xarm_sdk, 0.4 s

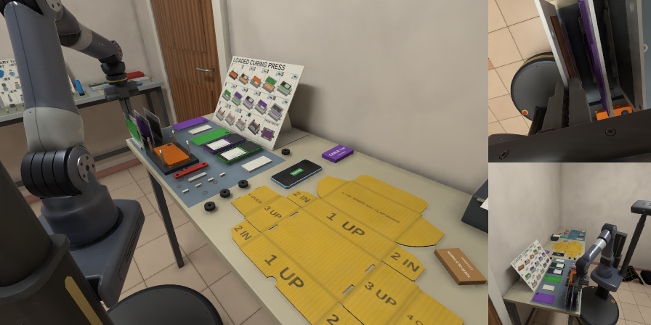R 506 -19 127, -1 -1 -100, 52 -86 0, 4. Base. Camera -473 -384 445, 86 -5 -51, -10 -99 -7
arm.set_servo_cartesian([506.2, -18.5, 127.3, -180.0, 0.8, 31.1])
arm.set_gripper_position(28)
base.move(0.0, 0.0, 0.0)

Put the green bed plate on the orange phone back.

arm.set_servo_cartesian([470.5, -4.0, 199.5, -177.7, 15.6, 46.8])
arm.set_gripper_position(2)
base.move(0.0, -0.1, 0.0)
